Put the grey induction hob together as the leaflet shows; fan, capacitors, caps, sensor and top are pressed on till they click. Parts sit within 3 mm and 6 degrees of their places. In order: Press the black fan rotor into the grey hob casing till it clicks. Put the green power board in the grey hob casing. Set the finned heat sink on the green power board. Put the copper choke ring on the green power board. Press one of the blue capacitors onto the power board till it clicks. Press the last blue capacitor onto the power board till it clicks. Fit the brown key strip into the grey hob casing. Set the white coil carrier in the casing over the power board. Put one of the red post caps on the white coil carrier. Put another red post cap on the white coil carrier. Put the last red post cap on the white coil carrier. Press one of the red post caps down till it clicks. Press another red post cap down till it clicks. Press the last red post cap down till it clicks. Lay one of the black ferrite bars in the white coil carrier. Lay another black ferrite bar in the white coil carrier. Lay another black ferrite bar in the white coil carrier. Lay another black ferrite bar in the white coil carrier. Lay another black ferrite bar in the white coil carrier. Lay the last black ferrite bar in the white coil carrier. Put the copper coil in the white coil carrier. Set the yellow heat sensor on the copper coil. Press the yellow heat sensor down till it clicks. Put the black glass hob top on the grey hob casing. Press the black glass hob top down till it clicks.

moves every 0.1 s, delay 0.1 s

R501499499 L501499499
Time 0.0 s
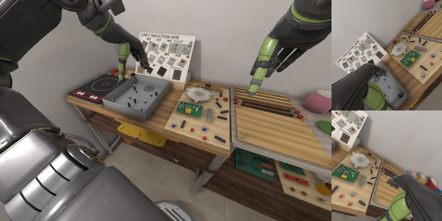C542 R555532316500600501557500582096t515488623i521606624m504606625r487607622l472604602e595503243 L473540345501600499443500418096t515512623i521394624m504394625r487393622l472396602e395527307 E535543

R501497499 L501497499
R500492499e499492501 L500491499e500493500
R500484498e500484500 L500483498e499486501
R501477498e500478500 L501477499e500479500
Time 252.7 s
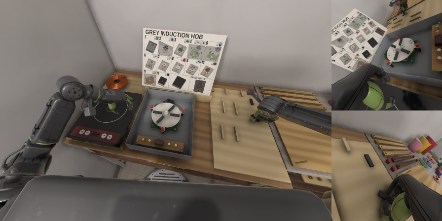C555 R627636333499600501594500534008t518531606i518564608m506544574r490540566l479539559e630556258 L449611331502600503416503445037t515479624i523427625m507428625r490460566l478461560e388600266 E503555

Rt500501500i501495500
Rt500502500i500495500
Rt500503500i500495500
Rt500500499i500499499
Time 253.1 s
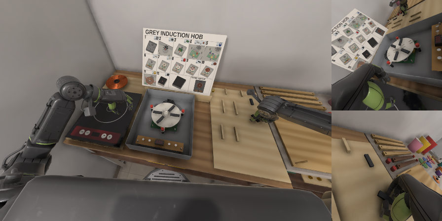C555 R627635333499600501594500534004t517532607i518558608m506544574r490540566l479539559e630556258 L449611331502600503416503445037t515479624i523427625m507428625r490460566l478461560e388600266 E503555

Rt501502498i501497498m500500499r500500499l500500499
Rt501505497i501495497m500500497r500500497l500500497
Ri501495497
R499494500t500506498i501494497m500500497r500500497
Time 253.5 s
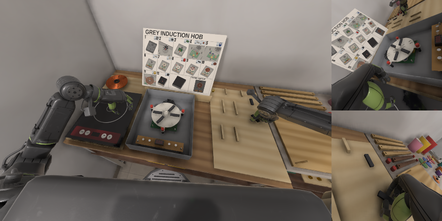C555 R627636333499600501594500534003t518533606i519558608m506544573r490540565l479539558e630556258 L449611331502600503416503445037t515479624i523427625m507428625r490460566l478461560e388600266 E503555

R499483500500498499500m500500497r500500497l501501498
R496470500500494499500i501493497m500500497l501501498
R487459500500485500500m500500497r500500497l501501498
R477457501500477500500m500500497r500500497l500500498
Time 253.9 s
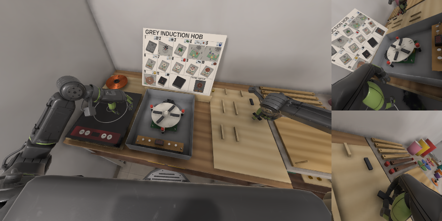C555 R626629333500600501593500538002t518533606i519558608m506544569r490540561l479540555e631555255 L449611331502600503416503445037t515479624i523427625m507428625r490460566l478461560e388600266 E503555

R465464503500473500500
R457475504499471500500m500500497r500501498l500500498
R455484505499471500500
R455490505500471501500
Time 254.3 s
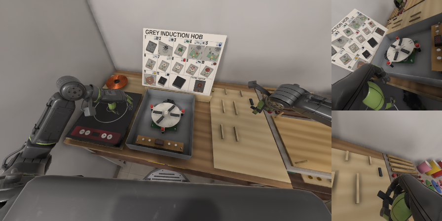C554 R613614334500600501572500570002t518533606i518558608m506544566r490540558l479540553e632552251 L449611331502600503416503445037t515479624i523427625m507428625r490460566l478461560e388600266 E503555

R456495505500471501500m500501498r499501499l500501499
R457497504500471501500
R457498504500470501500e498497510
R459499504500470500500r500501499l500501499e498497512
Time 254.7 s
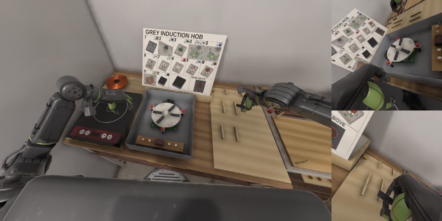C555 R591612337500600500530500595003t518533606i518558608m506545563r490541557l478541552e632552254 L449611331502600503416503445037t515479624i523427625m507428625r490460566l478461560e388600266 E503555

R459499505501471500500e496499515
R459500504500471501500e496500516
R460498504500471501500e494498519
R461499505500471500500e493498522
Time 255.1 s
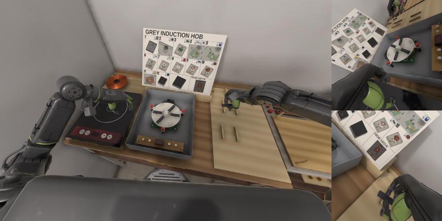C555 R576612339500600500492500600003t518533606i518558608m506545563r490542556l478542551e630551259 L449611331502600503416503445037t515479624i523427625m507428625r490460566l478461560e388600266 E503555

R460499505500471500500e491498525
R459499505500470500500
R459498504500470501500
R458499504501471501500
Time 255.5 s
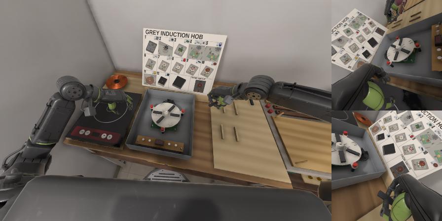C555 R559612341500600499450501587003t518533606i518558608m506545563r490542556l478542551e626550270 L449611331502600503416503445037t515479624i523427625m507428625r490460566l478461560e388600266 E503555

R458499504501471500500
R457499504500471500500
R456499504500471500500
R455500504501470500500e468505536
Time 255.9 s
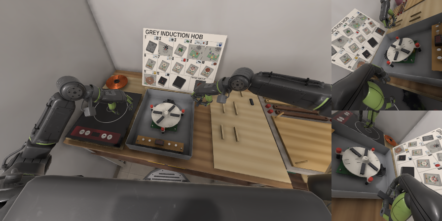C555 R538612344500600499415501553003t518533606i518558608m506545563r490542556l478542551e615552287 L449611331502600503416503445037t515479624i523427625m507428625r490460566l478461560e388600266 E503555

R454500504501470500500e465506535
R452501504500471501500e459511535
R449504503500471501500e453514534
R448506504501471501500
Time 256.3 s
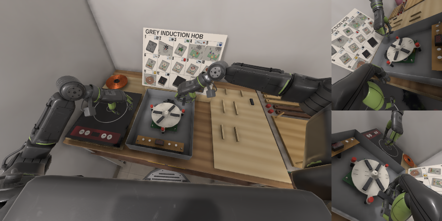C555 R517612346500600499401500511003t518533606i518558608m506545563r490542556l478542551e598555302 L449611331502600503416503445037t515479624i523427625m507428625r490460566l478461560e388600266 E503555

R449514503501472500500
R458519502501476500500
R474523500501484500500
R490520499501491500500
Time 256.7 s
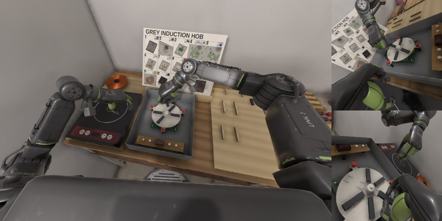C555 R498619347500600500404500473003t518533606i518558608m506545563r490542556l478542551e577563310 L449611331502600503416503445037t515479624i523427625m507428625r490460566l478461560e389600265 E503555

R499510499
hold
hold
R501499499500500500500
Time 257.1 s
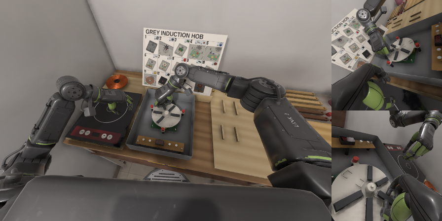C555 R496624347500600500405500468003t518533606i518558608m506545563r490542556l478542551e575565311 L449611331502600503416503445037t515479624i523427625m507428625r490460566l478461560e389600266 E503555

hold
hold
hold
hold
R503499499
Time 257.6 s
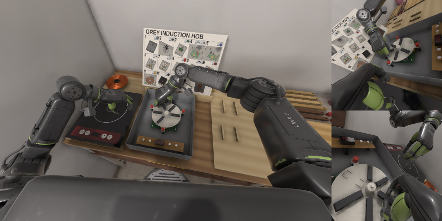C555 R496624347500600500405500468003t518533606i518558608m506545563r490542556l478542551e575565311 L449611331502600503417503445037t515479624i523427625m507428625r490460566l478461560e389600266 E503555

hold
hold
hold
R500499498t499505498i502493496r500501499
R499500497499498500500
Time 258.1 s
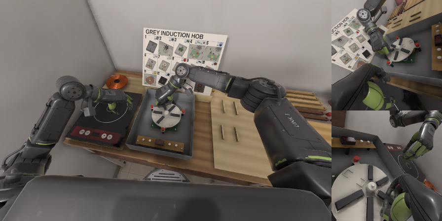C555 R497624347500600500405500468003t518533606i518558608m506545563r490542556l478542551e576565311 L449611331502600503416503445037t515479624i523427625m507428625r490460566l478461560e389600266 E503555

R499502497498497500500
R499502498
R500502499
R501502499
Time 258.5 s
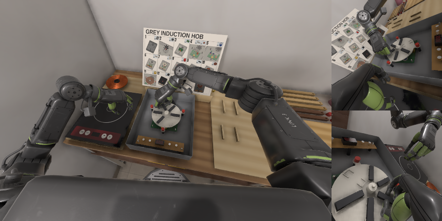C555 R496625347500600498406500466003t517533606i520558608m506545563r490543555l478542551e574566311 L449611331502600503416503445037t515479624i523427625m507428625r490460566l478461560e389600266 E503555

R501502499
R501499499
hold
hold
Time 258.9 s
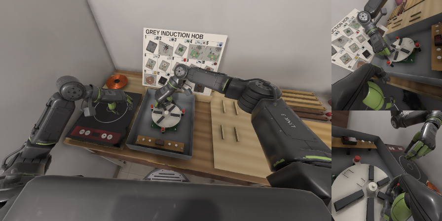C555 R496625347500600498406500466003t517533606i520558608m506545563r490543555l478542551e574567311 L449611331502600503416503445037t515479624i523427625m507428625r490460566l478461560e389600266 E503555

hold
hold
hold
R501500499502503500500
R501501500503506501500
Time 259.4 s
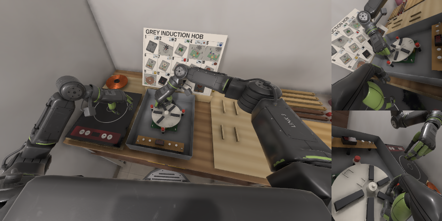C555 R496625347500600498406500466003t517533606i520558608m506545563r490543555l478542551e574567311 L449611331502600503416503445037t515479624i523427625m507428625r490460566l478461560e389600266 E503555

R500501500
R500501499
R499501498
Rt502505498i500493496
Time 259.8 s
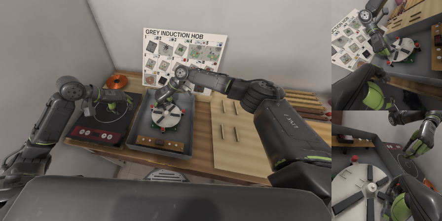C555 R496625347499600501404500471003t517533606i520558608m506545563r490543555l478542551e576567311 L449611331502600503416503445037t515479624i523427625m507428625r490460566l478461560e389600266 E503555

R500501497
R501501497
R503500498
hold
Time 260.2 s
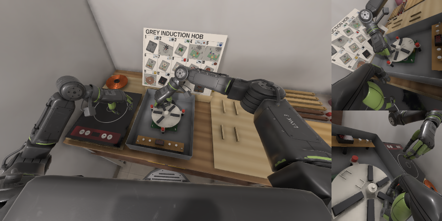C555 R495626347499600501404500471003t517533607i518558608m506545563r490543555l478542551e576567310 L449611331502600503416503445037t515479624i523427625m507428625r490460566l478461560e389600266 E503555

R502500499
R502500500
R502499501
R501499501
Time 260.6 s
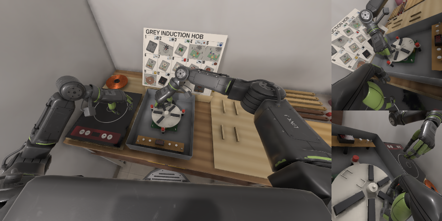C555 R496626347499600501404500471003t518533607i518558608m506545563r490543555l478542551e576567310 L449611331502600503417503445037t515479624i523427625m507428625r490460566l478461560e389600266 E503555

R500499500
R500499498
hold
hold
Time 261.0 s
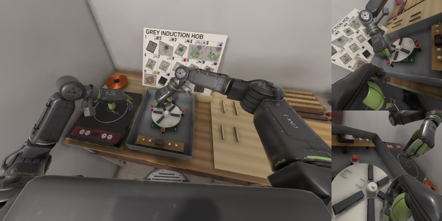C555 R496626347499600501404500471003t518533607i518558608m506545563r490543555l478542551e576567310 L449611331502600503416503445037t515479624i523427625m507428625r490460566l478461560e389600266 E503555

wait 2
Rt500504498i501495497
Rt500501499i500498499
Rt500499500i500501500
Rt500496500i499503500
Rt500494502i499505500
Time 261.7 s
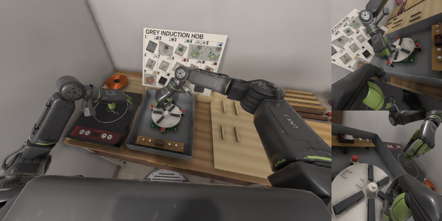C555 R496626347499600501404500471004t518532607i518559608m506545563r490543555l478542551e576567310 L449611331502600503416503445037t515479624i523427625m507428625r490460566l478461560e389600266 E503555

Rt500493500i499508499m500499505r500498504l501498503
Rt500498500i500506500m500498507r500499503l500499503
Rt500500499i500503500m500498508r500498507l500499504
Rm500500506r500499504l500499502
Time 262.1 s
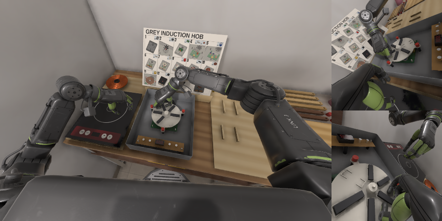C555 R496626347499600501404500471013t518527607i518566608m506543568r490541559l478541553e576567310 L449611331502600503416503445037t515479624i523427625m507428625r490460566l478461560e389600266 E503555

R501498499m500501504l501497504
R501496499m500501503r500500502l501498503
R502487499500502500500r500500502l501499503
R505478499500505500500r500500502
